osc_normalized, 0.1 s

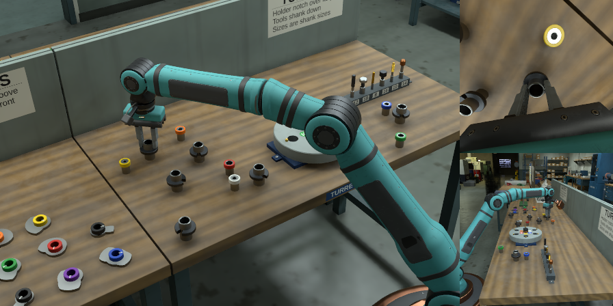R 790 563 53, 1 0 -100, 64 77 0, 31. Base. Camera -675 1038 1102, 72 -37 -59, -47 -88 -3

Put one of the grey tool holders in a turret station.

[-0.003, -0.005, 0.031, 0.000, 0.000, 0.000, 1.00, 0.000, 0.000, 0.000]
